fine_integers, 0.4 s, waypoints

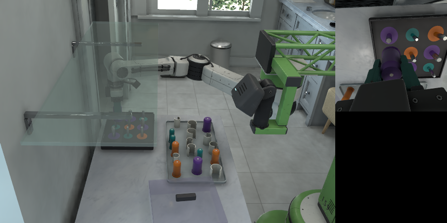R 922 -229 173, 0 1 -100, 15 -99 -1, 37. Base. Camera 744 995 929, -3 -85 -53, -100 2 3
92170,-22867,17254,-31244,-2289,52,3690,0,0,0

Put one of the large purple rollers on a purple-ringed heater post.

94347,-22426,15857,-31293,-2300,-41,36,-3,0,0
